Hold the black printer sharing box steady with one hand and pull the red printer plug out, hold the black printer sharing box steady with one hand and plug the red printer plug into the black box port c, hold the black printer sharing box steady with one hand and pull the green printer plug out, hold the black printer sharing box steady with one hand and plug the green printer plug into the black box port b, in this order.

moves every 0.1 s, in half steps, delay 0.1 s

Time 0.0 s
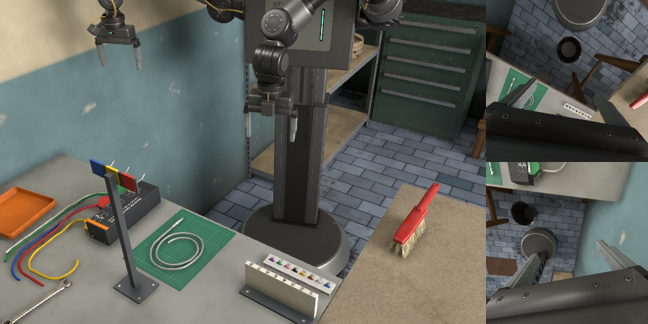C533 R401625579500600500403500526110e410530637 L514649506500600500597500475110e564543530

hold
B500500505
B500500516
B500500533
R505498496 L504500497 B500500548
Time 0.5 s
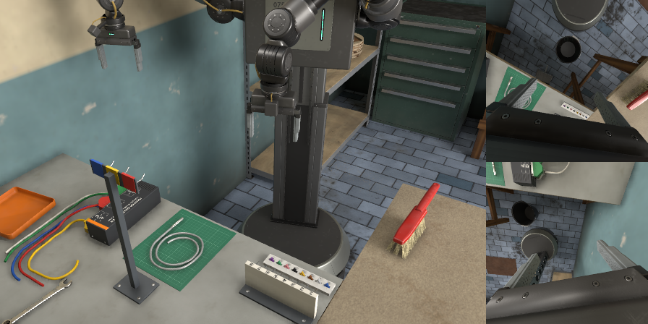C533 R403625573500600500402500521110e410530631 L520649505500600500598500479110e569543531

R506498494 L506500497 B500500560
B500500568
R504500497 L505500498 B500500571
B500500572
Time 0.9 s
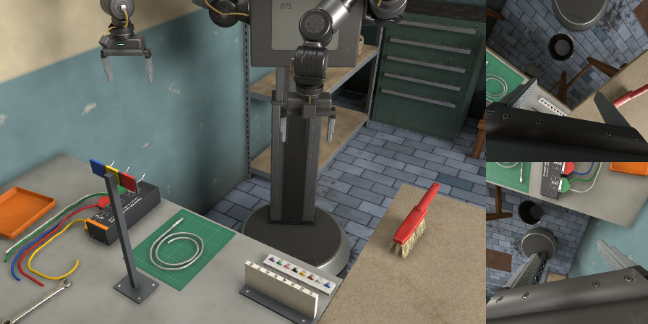C533 R418625545500600500400500502110e413530603 L546649501500600500600500498110e588543537

B500500565
B500500559
R499498502 L499500502 B500500546
B500500532
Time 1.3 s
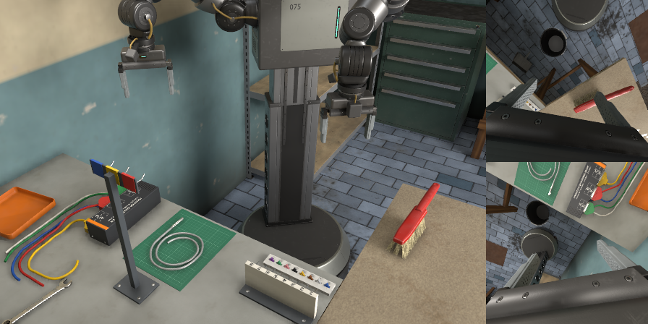C533 R435625524500600500401500485110e420529580 L568649503500600500599500515110e604543545

R496500503 B500500515
R494500506 L493498501
hold
hold
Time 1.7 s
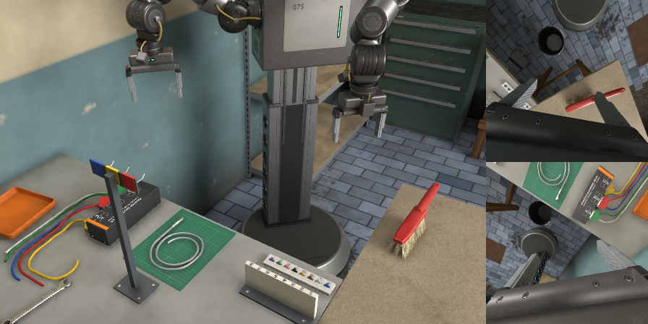C533 R438625521500600500402500482110e422529578 L571649503500600500598500518110e606543546

hold
hold
R503498499500500500460 L505502496502484496460
R500500500500500500460 L505502491504466493460e497520489
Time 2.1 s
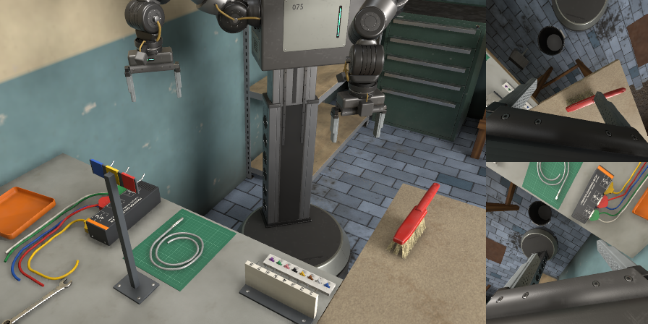C533 R438624521500600500402500482106e421530578 L571649503501600501598499521104e606543546

R497500501500500500460 L505504487508446490460e496536482
R500502500500500500465 L509508484510434490466
L510512482513426489500e486554476
L511514481514424492500e482560474
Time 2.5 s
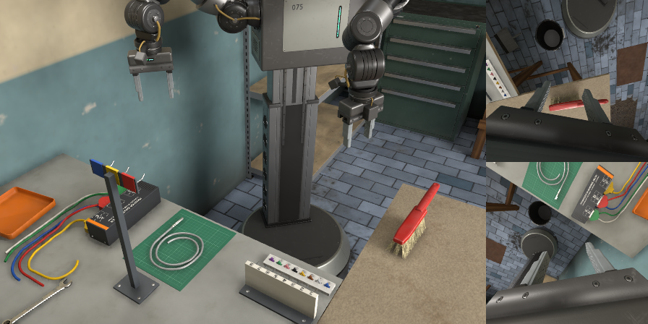C533 R438625522500600500402500482070e421530578 L573650500506599509579490560056e604552542

L508516481515424493500e483564477
L508518481516426495500
R499498502 L505520482515424497500
L504522480516426500500
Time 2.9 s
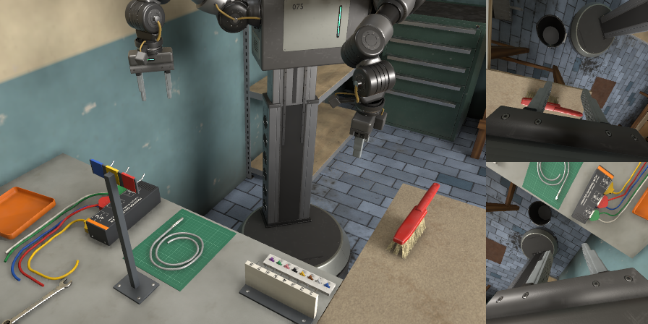C533 R438625522500600500402500482057e421529578 L574654496500597523536479591056e601565538

L504524480517426502500
L503526479516424504500
L504528477515424506500
L502528476514426508500
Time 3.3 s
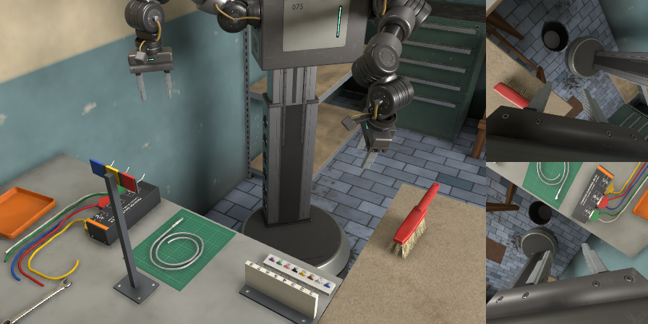C533 R438625522500600500402500482057e421529578 L575659491484594530486468594056e601578535

L502530476513426509500e546548486
R500500500 L500532475512426511500e564542492
L501532473510426515500
L501534473507424515500
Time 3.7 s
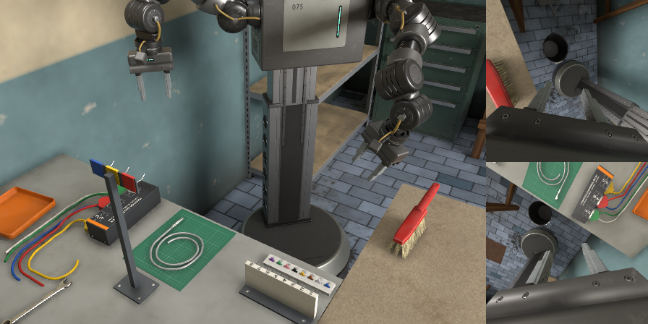C533 R437625522500600500402500482057e421530578 L574665486462589524445457571056e613587533

L502534471505424516500
L503532470502424517500
L501530469501424519500
L501530469499424518500
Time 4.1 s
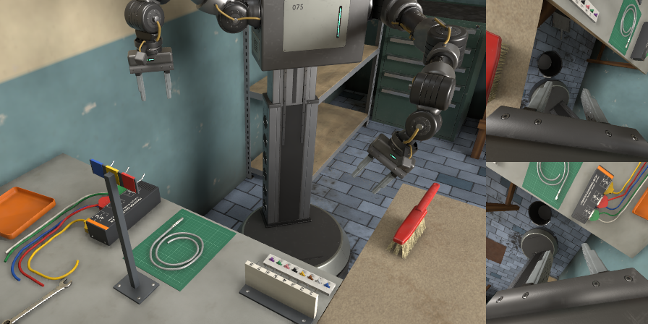C533 R438625521500600500402500482057e421530578 L575673480445584501421448532056e637603536

L501530473496428516500
L501528478494434515500
L500520484495450513500
L501516489495466509500
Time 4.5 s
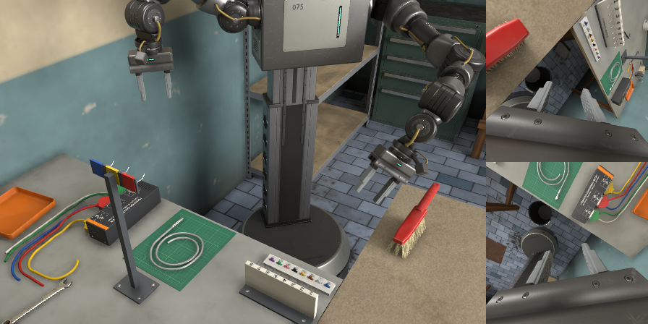C533 R438625522500600500402500482057e421530578 L576678475443578473420440497056e651618543

L500508496497484505500
L498504499
hold
hold
hold
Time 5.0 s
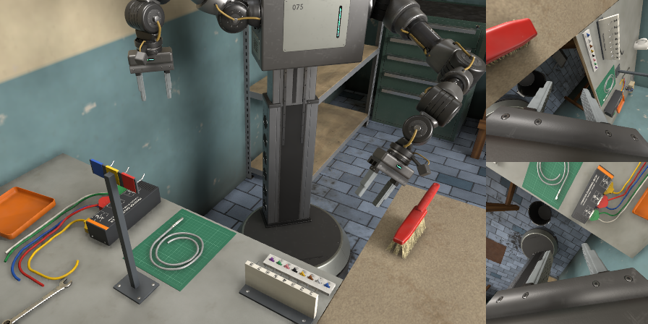C533 R438625522500600500402500482057e421530578 L576679475443576468422438492056e653621545

hold
R499502502
R494506503499502497500
R490512506498504492500
R485518506497506489500
R482524508498508487500
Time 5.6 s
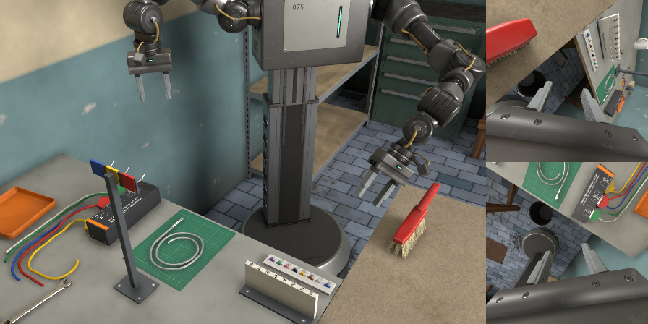C533 R436626522504600499401503484057e418533580 L576679475443576468422438492056e653621545

R483532511497508485500
R485540510496508482500 L500500500500498500500
R490550510497508480500
R494558511496508477500
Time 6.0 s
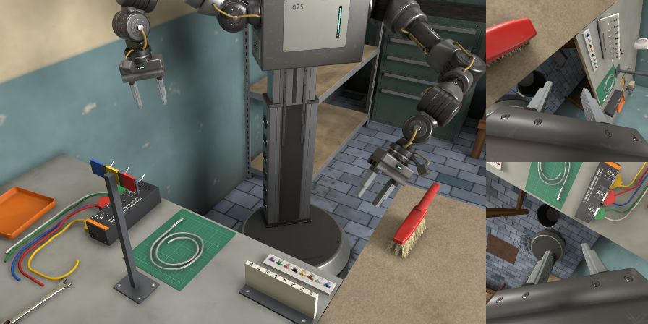C533 R433633524515599496402514490057e409543585 L576679475444576468422438491056e653621545

R504568509498508474500e451586523
R517576507497506471500e452600517
R532584504498502470500e457612508
R549588497498498470500e465616497
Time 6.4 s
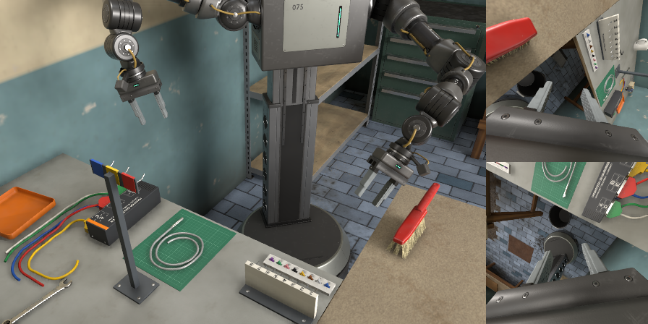C533 R435648526533594493406533494057e399563589 L576679475444576468422438491056e653621545

R570592493498496470500e477624483
R588590489498492470500e488624473
R608588486498486470500
R627582480498480470500
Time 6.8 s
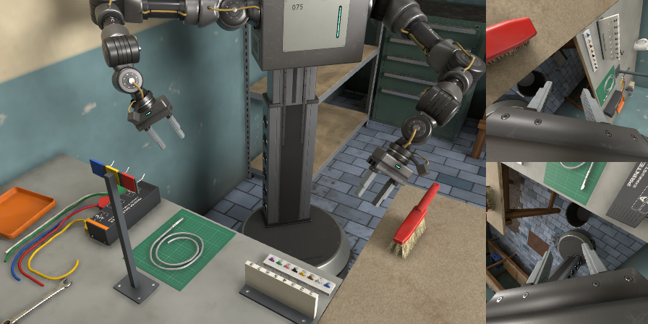C533 R450666524553584495416553490057e396588583 L576679475444576468422438491056e653621545

R642576482499476472500e528618424
R656564481497472476500e544604408
R668548480495466479500e559588396
R669540487493462483500e572574389
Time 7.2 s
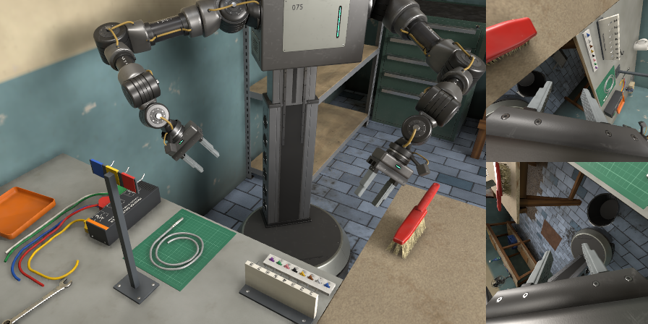C533 R479681520568573505430567475057e405610565 L576679475444576468422438491056e653621545

R666530493491458488500e584554384
R662520500488454493500e597536380
R648512504485452499500e605512382
R635510508483452502500e611492388
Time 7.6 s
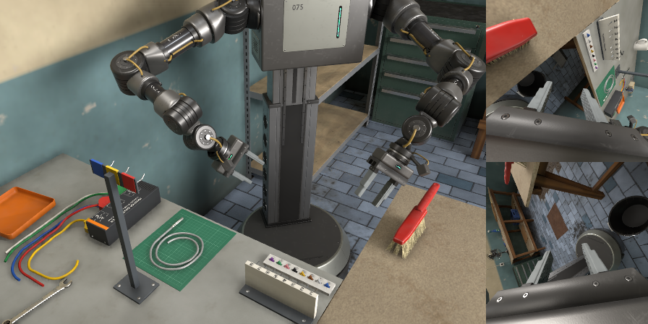C533 R513687519570568522447570451057e424619541 L576679475444576468422438491056e653621545

R620506506480452507500e618474393
R604504506478452511500e622458402
R583504502476454514500e618442418
R565504497473456517500e618432430
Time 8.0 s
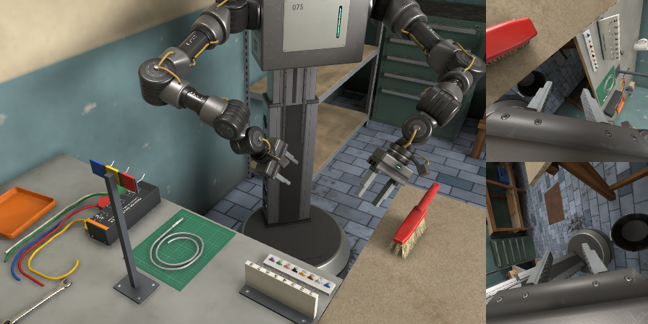C533 R536688520556576534465559427057e448611521 L576679475444576468422438491056e653621545

R548502487471458520500e618424442
R534500480470460522500e613418457
R523496471470464522500e608418465
R510494465470468522500e596420479
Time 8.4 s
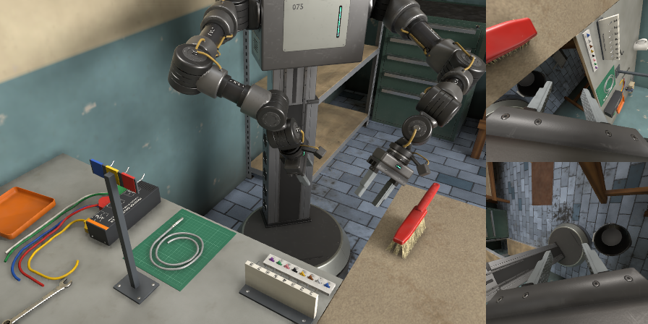C533 R546689517535589531483538409057e471595512 L576679475444576468422438491056e653621545

R501490460471470523500e593422489
R496486457472474521500e582430497
R494484456473478520500e576440503
R494482456476480519500e565444506
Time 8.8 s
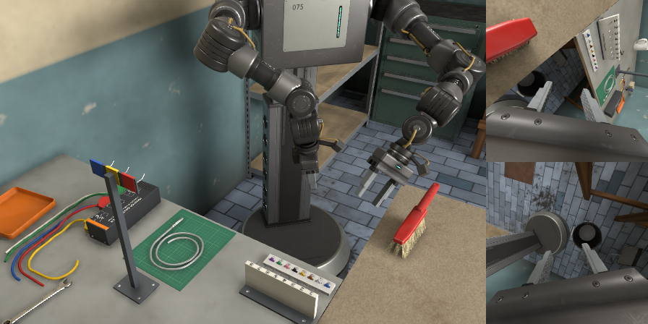C533 R546687509515597517498517402057e488581510 L576679475444576468422438491056e653621545

R493482459480484516500e559450509
R492482464482486515500e547458510
R493484471484490512500e536468508
R494488478489492508500e526476507
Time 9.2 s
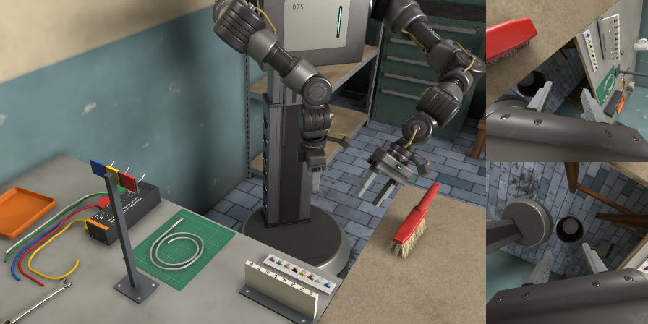C533 R545683501503600504508504400057e498572512 L576679475444576468422438491056e653621545

R495492488494496503500
hold
R500498500499500502500
R500500500
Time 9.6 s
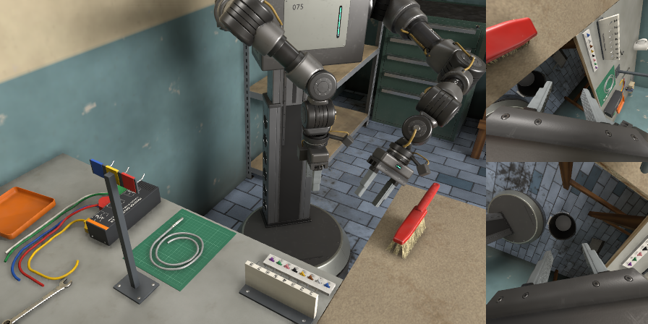C533 R544682498500600500511500401057e500570513 L576679475444576468422438491056e653621545

hold
hold
B498500502
B490500511
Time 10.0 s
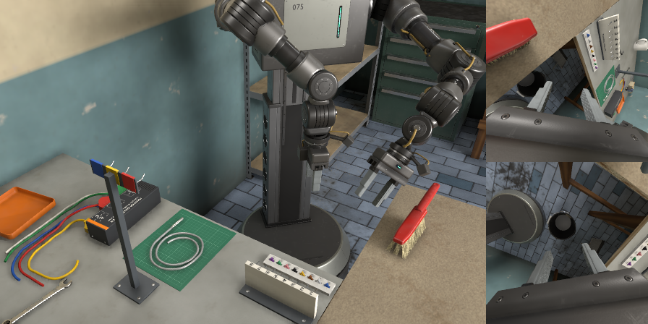C533 R544682498500600500511500401057e500570513 L576679475444576468422438491056e653621546

B478499525
R503496506 L503496506 B465499540
B454498552
L505492512 B445497563
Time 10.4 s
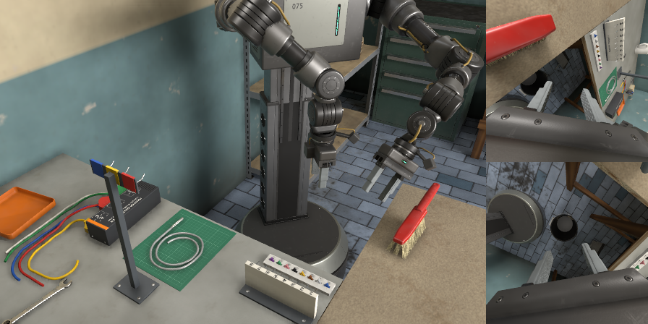C533 R553683508500600501519501402057e510570521 L587680487446576464423438484056e658621569

R501494507 B438496572
R501498503 B435496574
B436496572
B437496571
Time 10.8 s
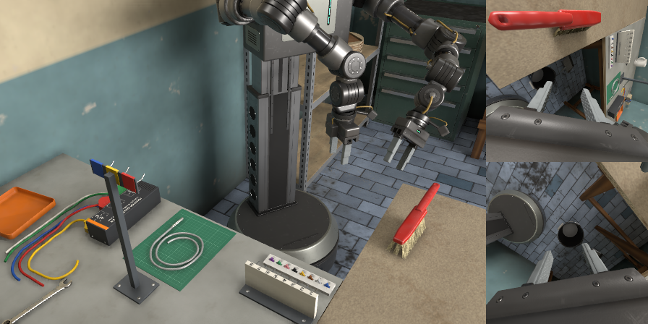C533 R572682537500600500539500408057e528570541 L610679524455576453428438469056e663621620

B442496565
R497498501 B451497554
B461498542
L498504492 B473499528
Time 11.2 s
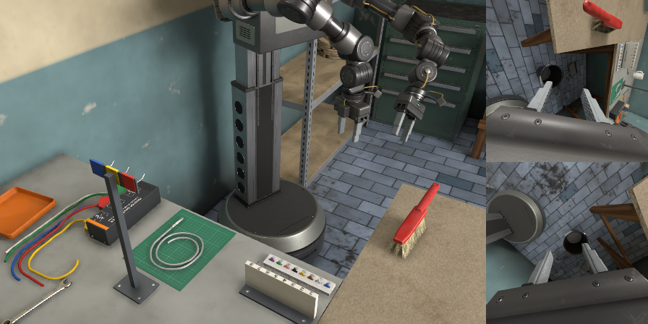C533 R583681566500600499555500416057e538570559 L622679560464576445435438457056e658621659

R499506490 B486499514
R498504492 L498504492 B497499501
B501500492
B501500484
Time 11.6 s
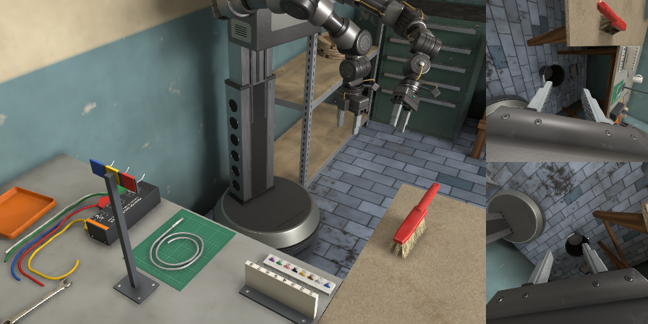C533 R583682571500600500557500418057e537570562 L623679566466576444436438455056e656621664

B500500475
R496498503 L495496502 B500500467
R496498500 B500500458
B500500450
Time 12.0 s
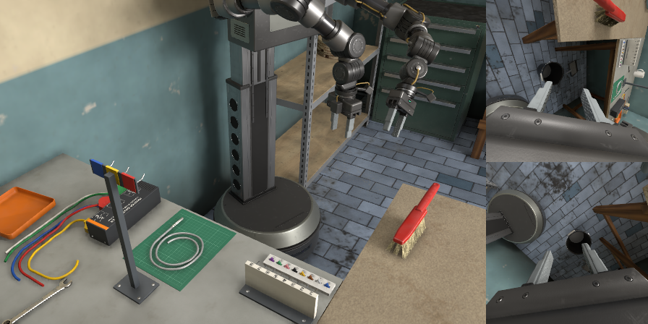C533 R573682567500600500551500414057e525570561 L612679558462576447432438460056e653621651

L500502496 B500500444
R498500499 B500500438
L497498501 B500500432
B500500428
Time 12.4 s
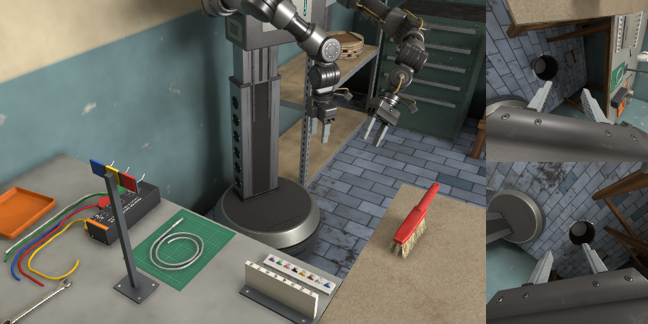C533 R551682559500600500535500406057e501570563 L588679544453576455427438472056e643621629

R497500501 B500500423
L498500499500502500500 B500500420
B500500416
B500499415
